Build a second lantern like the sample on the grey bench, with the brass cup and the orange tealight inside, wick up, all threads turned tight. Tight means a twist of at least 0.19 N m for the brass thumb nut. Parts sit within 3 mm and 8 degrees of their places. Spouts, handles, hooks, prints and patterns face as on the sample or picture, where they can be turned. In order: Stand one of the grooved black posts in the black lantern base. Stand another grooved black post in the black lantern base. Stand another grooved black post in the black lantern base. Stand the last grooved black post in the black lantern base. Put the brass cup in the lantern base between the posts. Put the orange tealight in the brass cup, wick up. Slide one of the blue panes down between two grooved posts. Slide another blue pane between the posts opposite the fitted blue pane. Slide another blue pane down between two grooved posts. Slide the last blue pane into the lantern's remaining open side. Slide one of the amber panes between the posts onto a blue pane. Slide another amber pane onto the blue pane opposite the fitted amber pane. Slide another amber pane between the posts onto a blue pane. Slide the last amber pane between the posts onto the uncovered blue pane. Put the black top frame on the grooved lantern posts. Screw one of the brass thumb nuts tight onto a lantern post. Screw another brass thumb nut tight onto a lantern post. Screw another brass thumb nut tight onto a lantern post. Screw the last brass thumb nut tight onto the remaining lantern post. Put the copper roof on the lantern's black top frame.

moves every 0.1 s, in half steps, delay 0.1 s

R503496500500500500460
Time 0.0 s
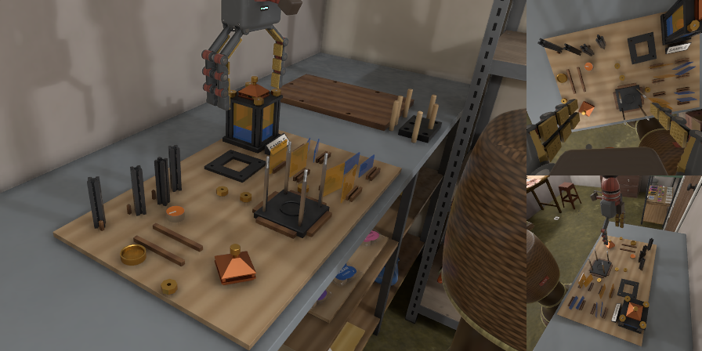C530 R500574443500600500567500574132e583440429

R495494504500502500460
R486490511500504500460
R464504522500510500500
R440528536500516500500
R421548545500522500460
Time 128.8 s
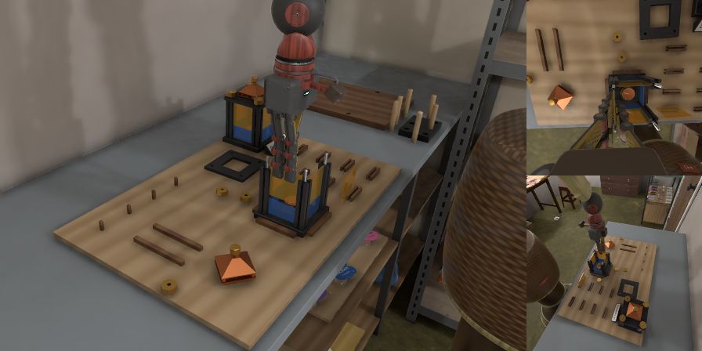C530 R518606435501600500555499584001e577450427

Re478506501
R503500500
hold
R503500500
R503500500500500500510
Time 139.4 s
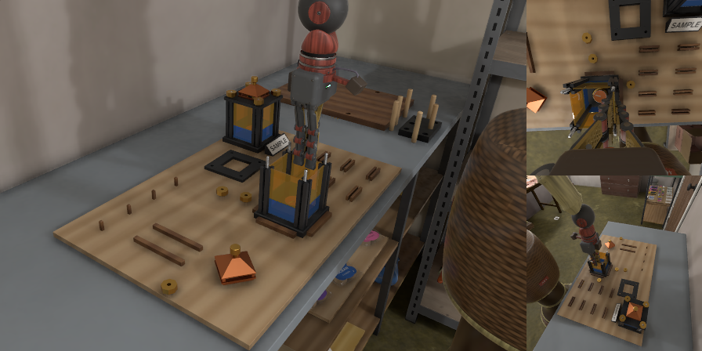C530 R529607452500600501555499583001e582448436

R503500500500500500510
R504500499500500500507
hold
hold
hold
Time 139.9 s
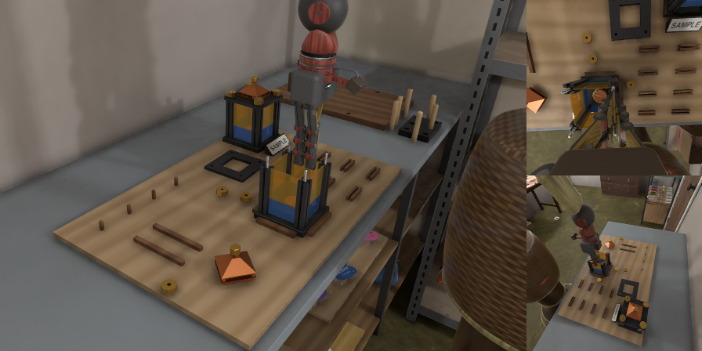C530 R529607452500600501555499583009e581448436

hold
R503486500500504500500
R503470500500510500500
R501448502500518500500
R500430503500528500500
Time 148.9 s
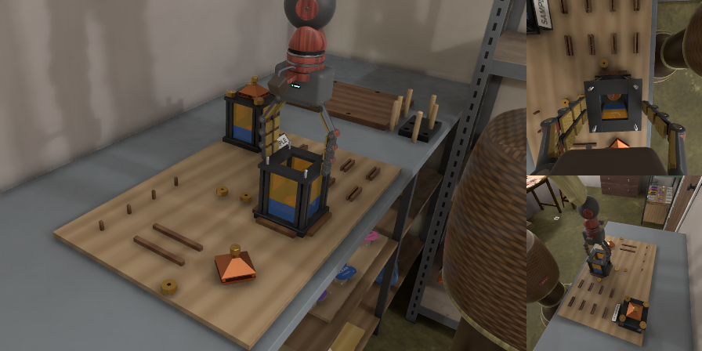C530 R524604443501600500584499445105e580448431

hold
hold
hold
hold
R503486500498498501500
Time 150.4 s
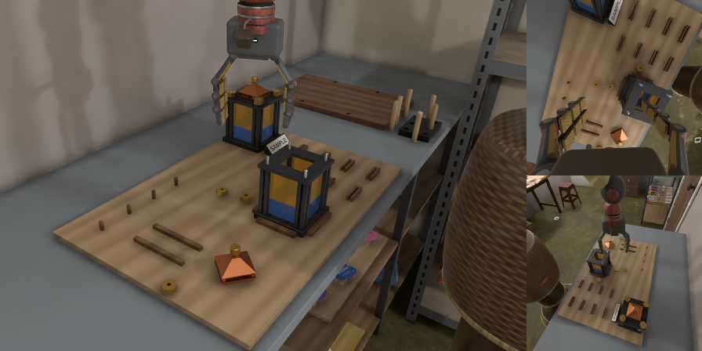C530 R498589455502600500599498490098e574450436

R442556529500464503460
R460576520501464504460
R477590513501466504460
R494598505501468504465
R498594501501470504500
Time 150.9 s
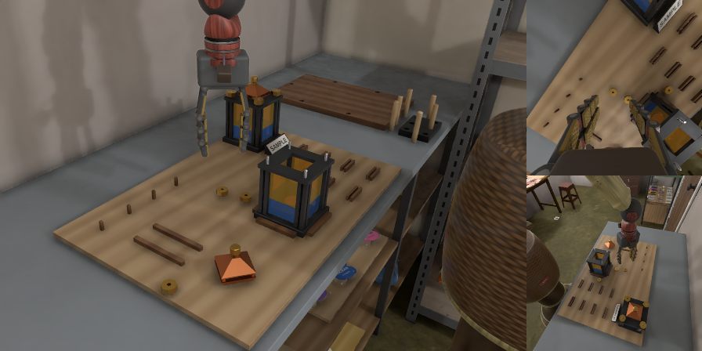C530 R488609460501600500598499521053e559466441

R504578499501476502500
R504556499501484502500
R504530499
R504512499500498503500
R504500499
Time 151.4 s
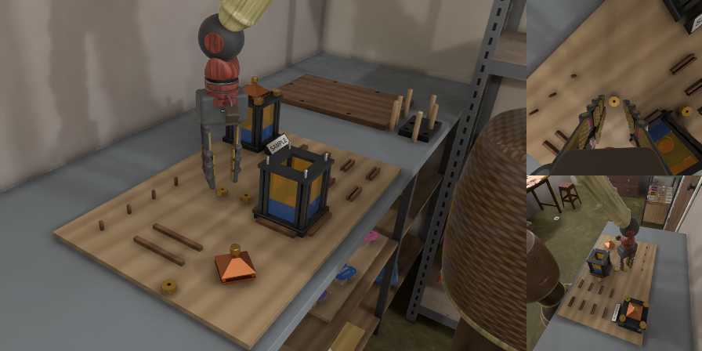C530 R488623460500600500594499533036e554474442

hold
hold
R503510500500502500500
R502522499500504500500
R503530500500504500500
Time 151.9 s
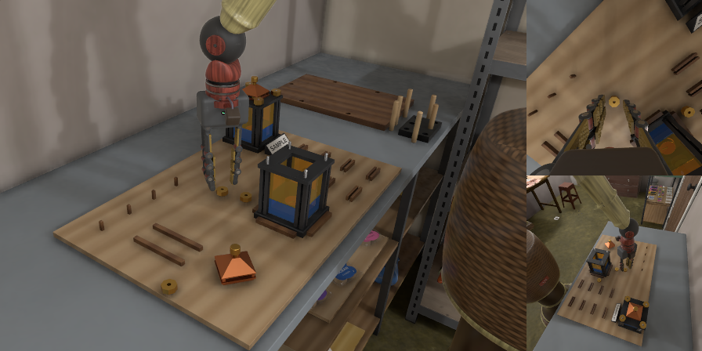C530 R488626460500600500595500532036e553476442

R500524500
R503514500
hold
hold
R504494499500500500479
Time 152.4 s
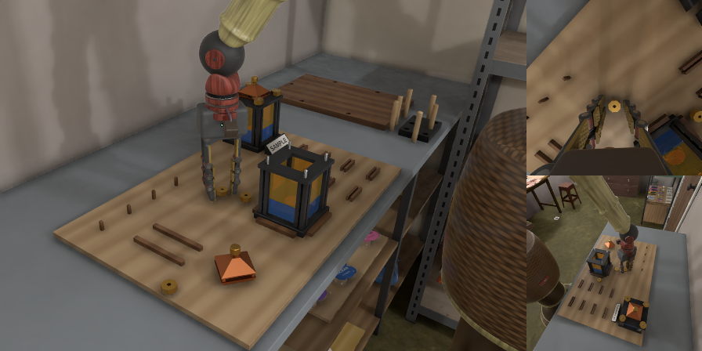C530 R488629460500600500595500531036e552478442

hold
hold
hold
hold
hold
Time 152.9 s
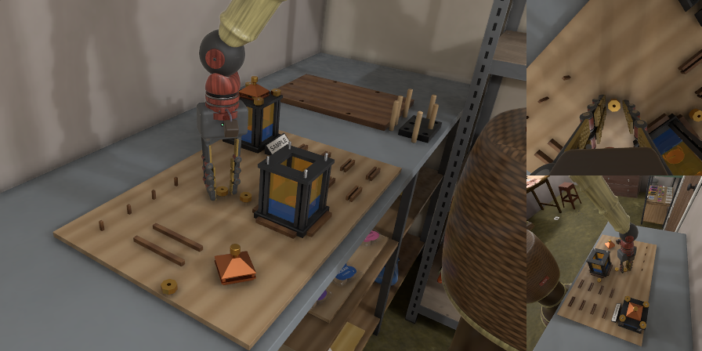C530 R488629460500600500595500531028e552478442

R503496500
hold
hold
hold
R503492500
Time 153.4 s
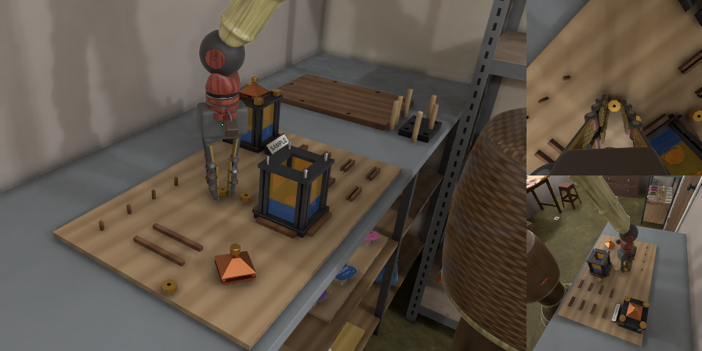C530 R488629460500600500595500531023e552478442

R503478500500496500500
R503456500500490500500
R504428499500480500500
R510408500500472500500
R520396500500466500500
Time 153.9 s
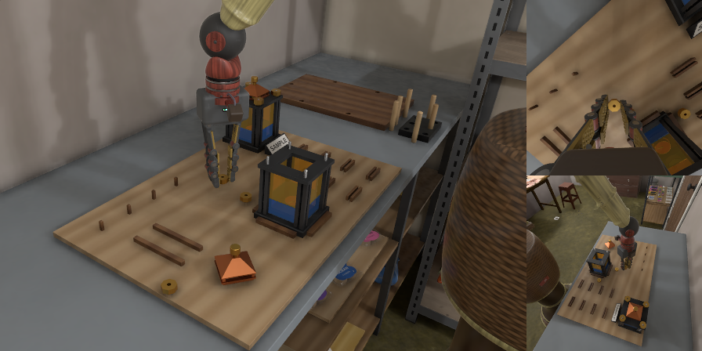C530 R488617460500600500590500543023e557469441

R532394498500464500500
R546398497499462498500
R558404496499462498500
R569412495499464498500
R576418494500464497500
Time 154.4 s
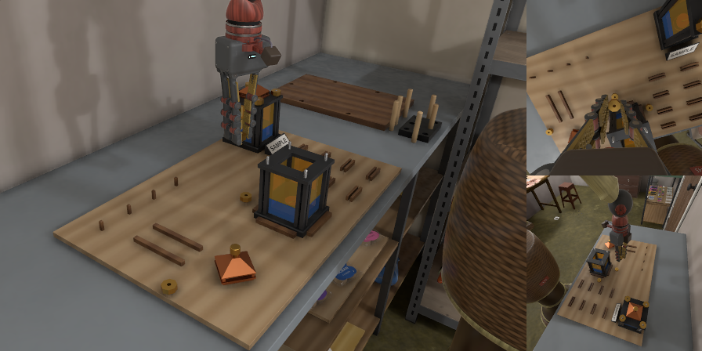C530 R500593459499600500572501569023e574451438

R581428494500464497500
R579440495500462497500
R569464495499462498500
R558492496499462498500
R540528497500464497500
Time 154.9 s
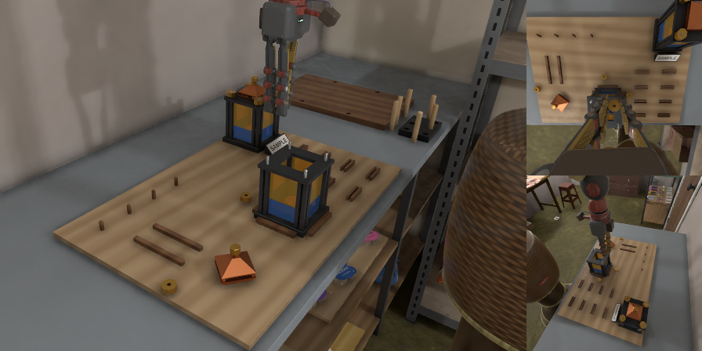C530 R518581458500600500546500589023e590440435

R524550499502468499500
R514552499500478500500
R507538500500480500500
R506518501500448500500
R504502499501408502500
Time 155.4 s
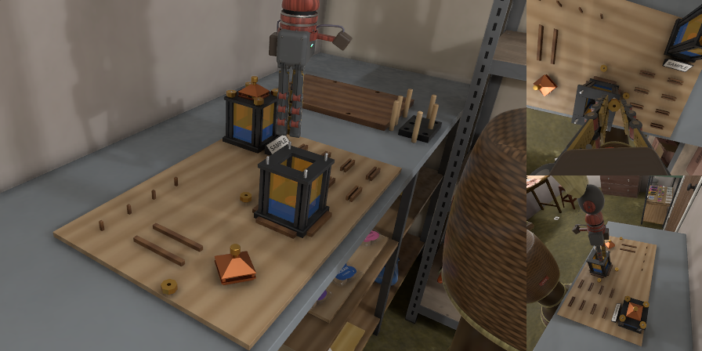C530 R521592457501600500517500598023e586444436

R503496500500388503500
R503496500500384500500
R503496500500384500500
R502496499500382500500
R503496500500382500500
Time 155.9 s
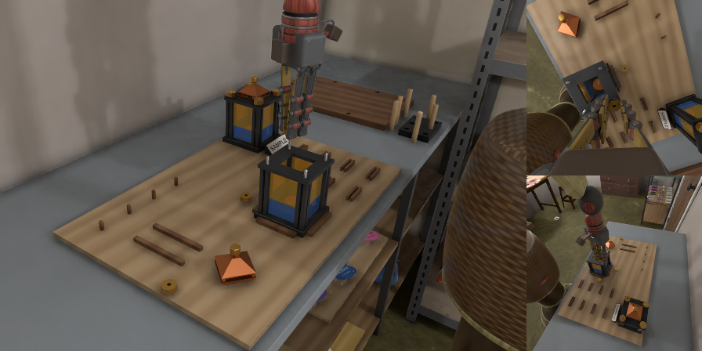C530 R521592457500600500426500567023e586443436

R503496500500382500500
R503496500500382500500
R503496500500382500500
R503496500500384500500
R503496500500384500500
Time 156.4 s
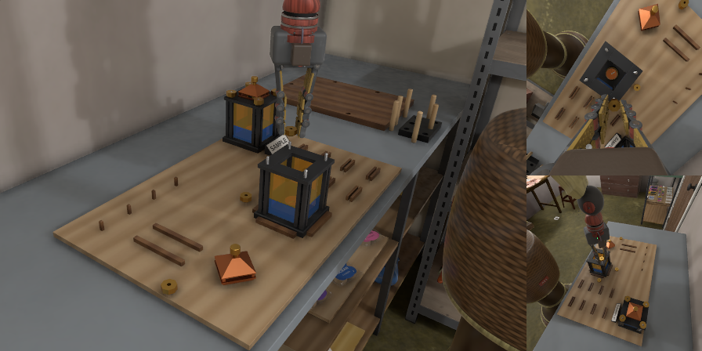C530 R521592457500600501405501470023e586443436

R503496500498382501500
R503496500498390501500
R503496500500428500500
hold
R503498498500494500500
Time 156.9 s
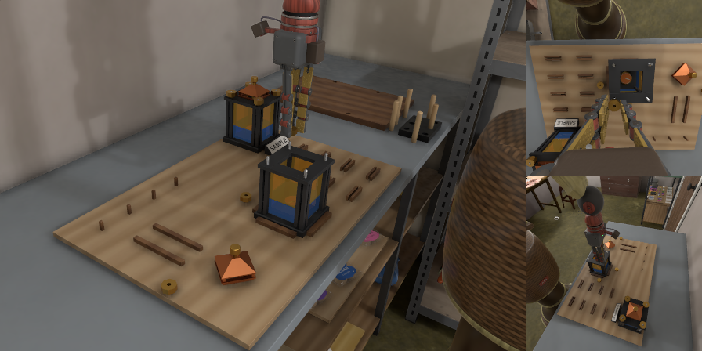C530 R521592458500600500449501414023e586443436

hold
hold
R503502500
R501508502
R503512500
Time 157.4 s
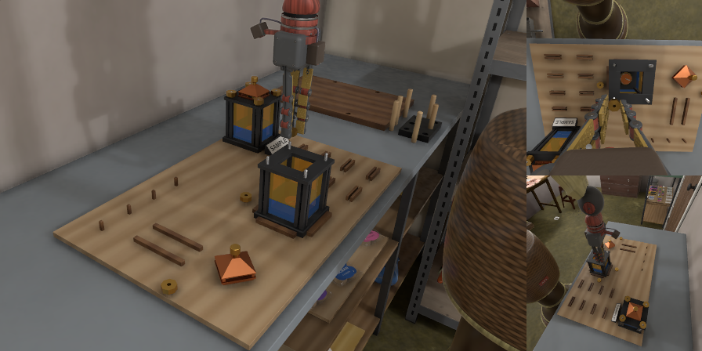C530 R521593457500600500450500414023e585444436

R503510500500502500500
R504508499500516500500
R504504499501532502500
R506502501501540502500
R504500502500540500500
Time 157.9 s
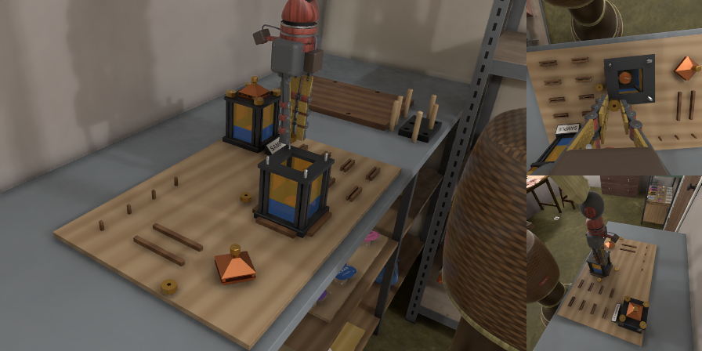C530 R521596457500600501435501424023e584445437

R503500500500540500500
R501502502500542500500
R503504500500542500500
R503506500500540500500
R504506499501540502500
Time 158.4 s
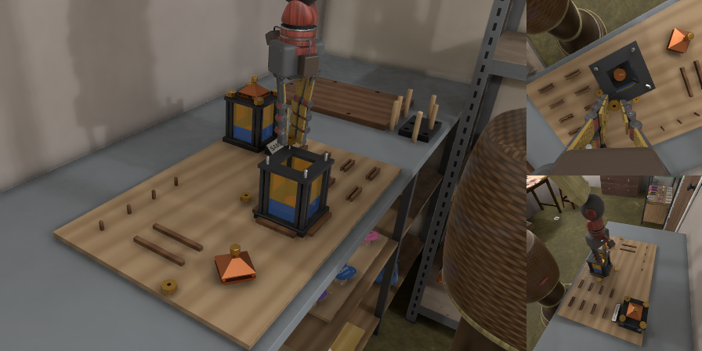C530 R521597458501600500412501452023e583446437

R504506499501538502500
R503502500500526500500
hold
hold
hold
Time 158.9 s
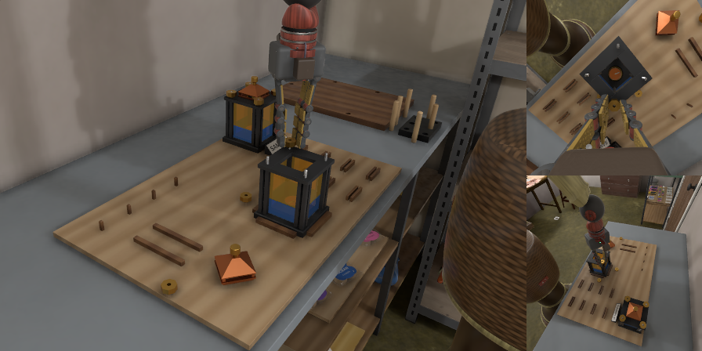C530 R521598458500600501405501470023e582447437

R503502500500542500500
R504500499500586500500
R504500499500608500500
R504500499500610500500
R504500499500610500500
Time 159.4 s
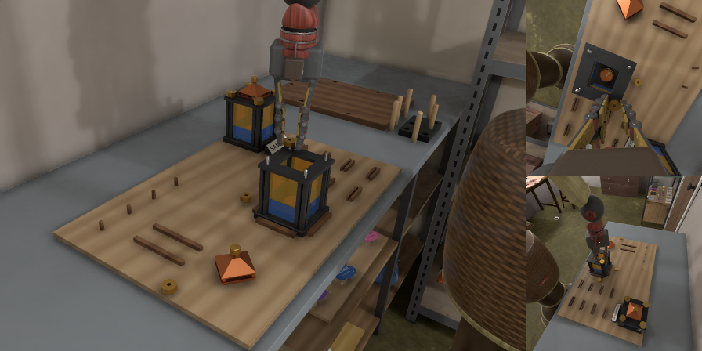C530 R521598458501600501407500536023e583447437

R504500499500610500500
R504500499500610500500
R504500499501610502500
R504500499501610502500
R504500499500612500500
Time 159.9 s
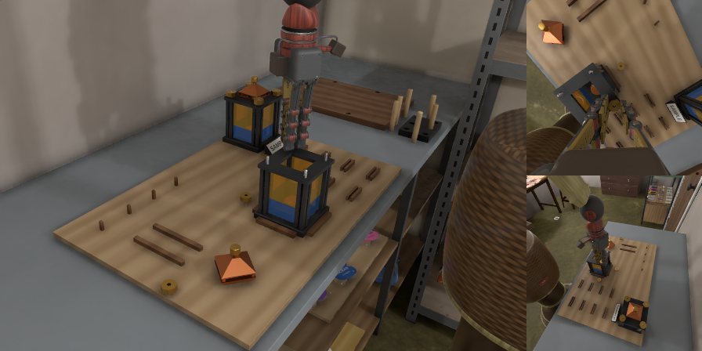C530 R521598457500600501476499597023e583447437

R504500499500612500500
R506498498500610500500
R506498498500610500500
R506498498500610500500
R503498498500610500500
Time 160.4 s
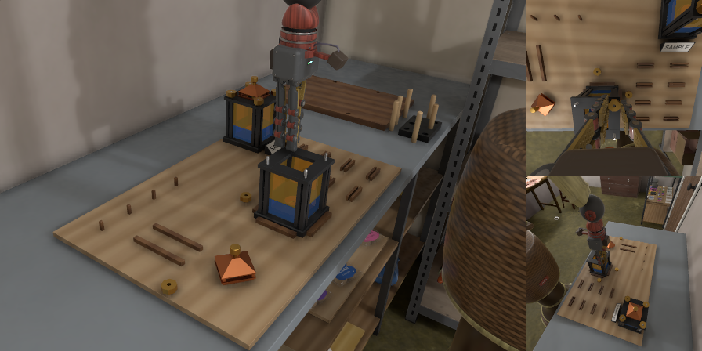C530 R521598457500600500567499574023e583447437

R503498498500610500500
R503498498500612500500
R503498498500612500500
R503498498500610500500
R503498498500610500500
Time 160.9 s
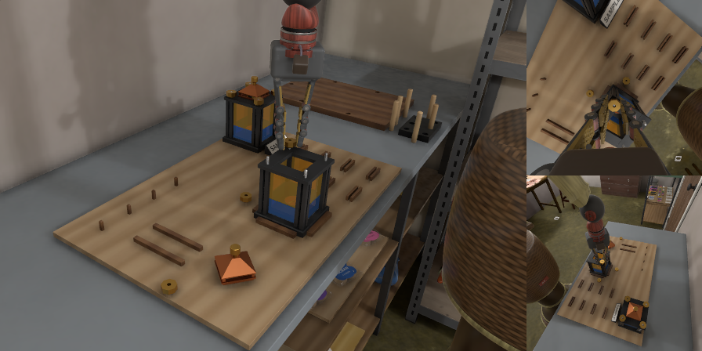C530 R521598457500600500599500485023e583447437

R503498498500610500500
R503498498500610500500
R503496498500610500500
R503496498500612500500
R502496499500612500500
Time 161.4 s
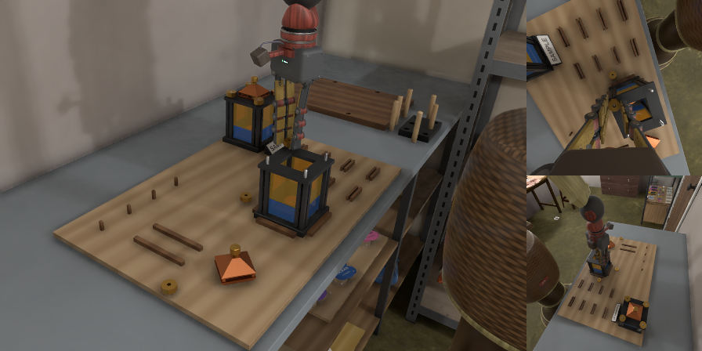C530 R521598457500600500544500410023e583447437

R502496499500604500510
R502496499500570500500
R502496499500532500500
hold
R502496499500502500500
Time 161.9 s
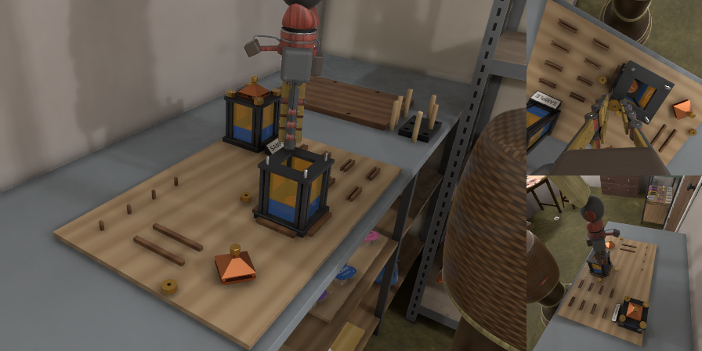C530 R521598457500600500493500400024e583447437

hold
hold
hold
hold
hold
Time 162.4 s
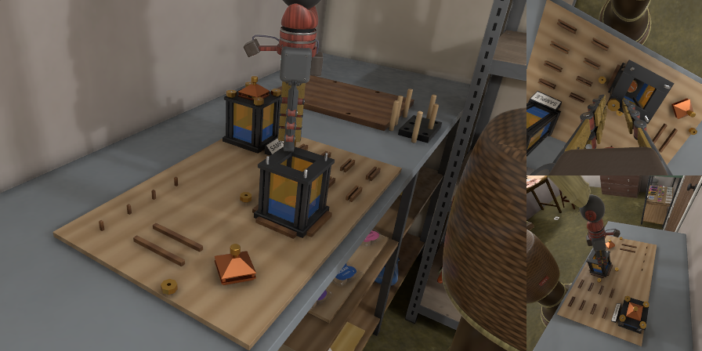C530 R521598457500600500492500400033e583447437

hold
R504498499500454500500
R504498499500406500500
R504496499500382500500
R504496499500382500500
R504496499500382500500
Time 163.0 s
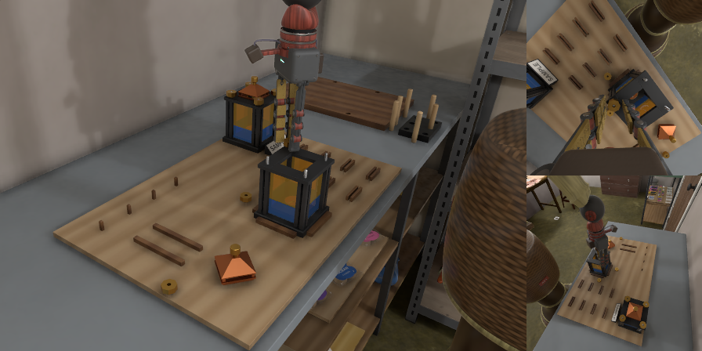C530 R521598457500600500552500415033e583447437

R504496499500382500500
R503496500500382500500
R503496500500382500500
R503498500500382500500
R504496502500382500500
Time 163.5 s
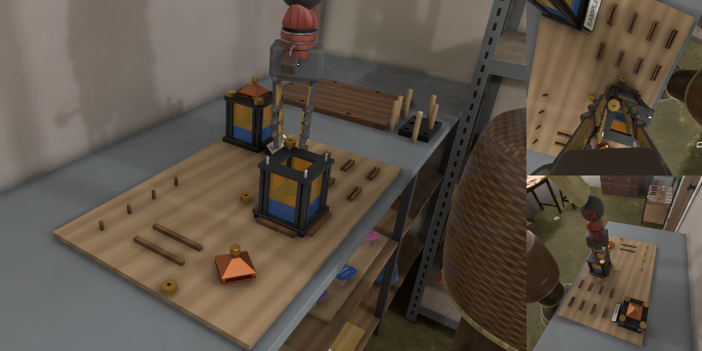C530 R521598457500600501600500502033e583447437

R506496501500382500500
R504496502500384500500
R503498500500382500500
R501498502500382500500
R503496500499382498500
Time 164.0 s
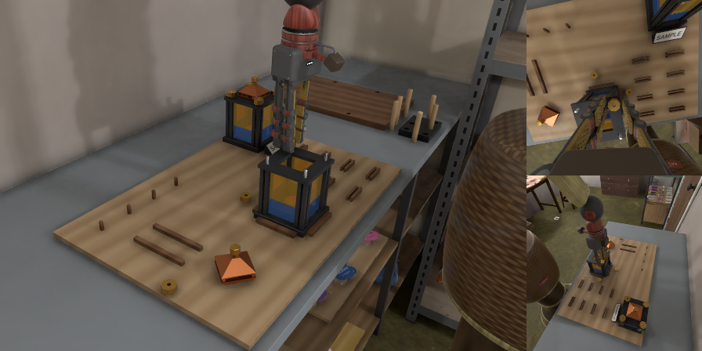C530 R521598457500600501549499587033e583447437

R503496500500382500500
R503496500500382500500
R503496500500382500500
R502496499500382500500
R503498500500382500500
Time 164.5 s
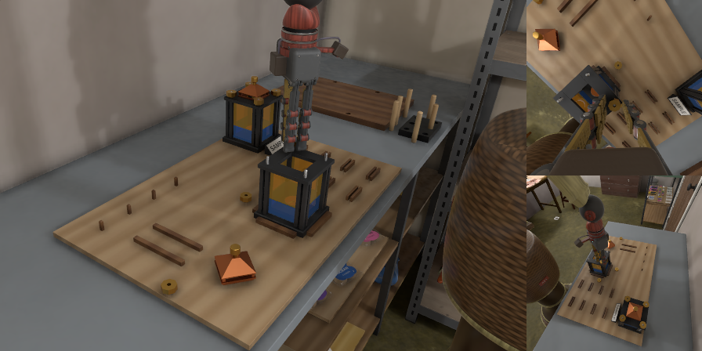C530 R521598457500600500449500586033e583447437

R503498500500382500500
R503496500500382500500
R503496500500382500500
R503496500500382500500
R503496500500382500500
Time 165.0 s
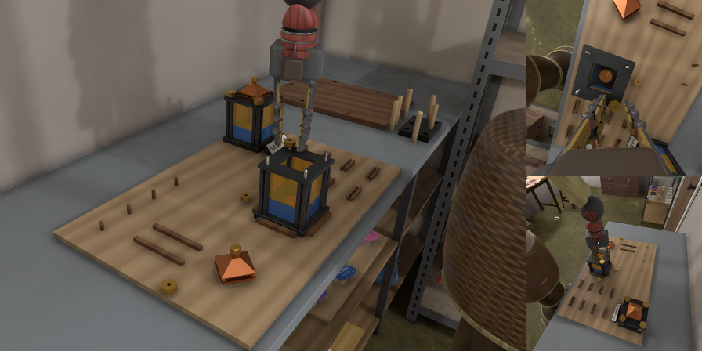C530 R521598457500600501400500500033e583447437

R502496499500388500483
R503498498500420500500
R504498499498454501500
R503496500498482501500
R503496500500494500500
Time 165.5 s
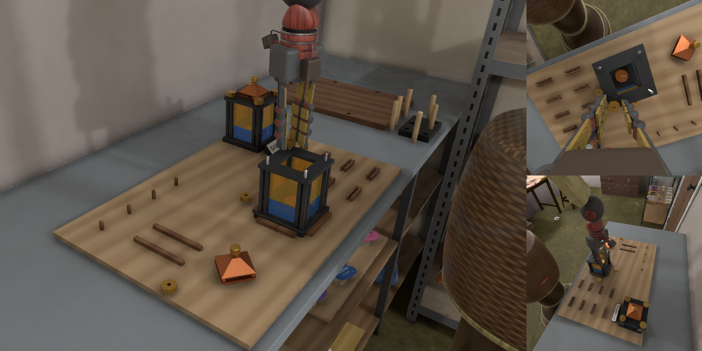C530 R521599457500600500424500435024e583447437

hold
R503496500500508500500
R503496500500544500491
R503496500500584500500
R503496500500606500500
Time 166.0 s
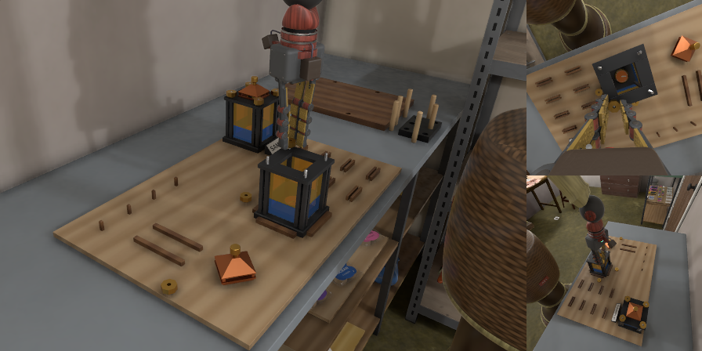C530 R521599457500600500413501450023e583447437

R503496500500610500500
R503496500500610500500
R504496502500610500500
R504496502500612500500
R506496501500612500500
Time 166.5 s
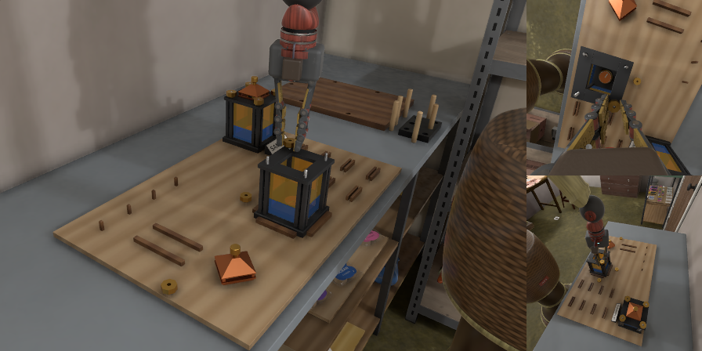C530 R521599457500600500410500543023e583447437

R506496501500610500500
R506496501500610500500
R506496501502610499500
R506496501502612499500
R506496498500612500500
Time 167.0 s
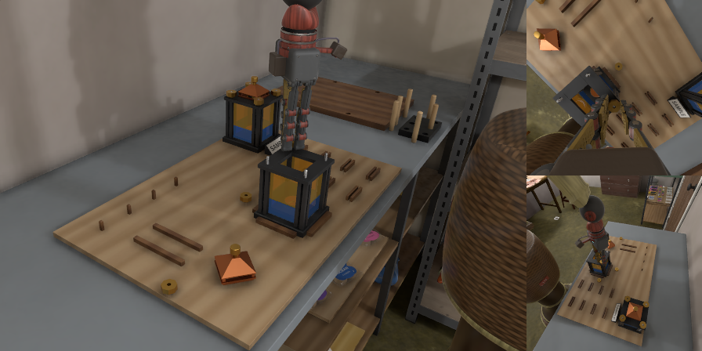C530 R521599457500600500485500599023e583447437

R506496498500610500500
R506496498500610500500
R506496498500610500500
R506496498500612500500
R506496498500612500500
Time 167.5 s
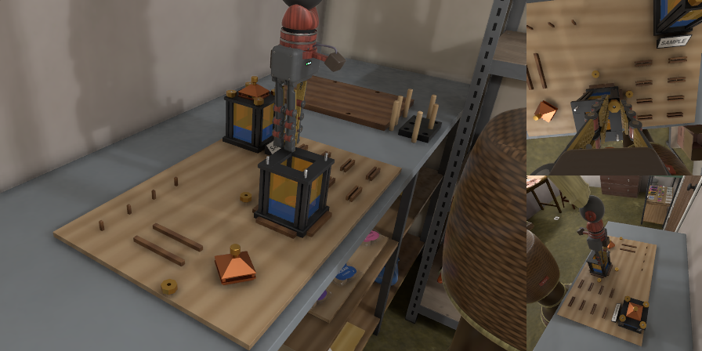C530 R521599458500600501574500567023e583447437

R505496496500610500500
R505496496500610500500
R505496496500610500500
R503496498498610501500
R503496498498610501500
